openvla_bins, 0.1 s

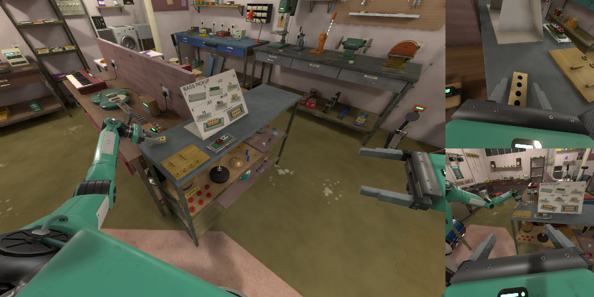R 330 49 374, -83 -13 54, 48 -66 58, 110. L -368 -58 900, 77 19 60, 37 63 -68, 54. Base. Camera 1445, 0 -74 -68

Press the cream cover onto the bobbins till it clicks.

128 128 128 128 128 128 255 128 129 129 128 128 128 124 128 128 128
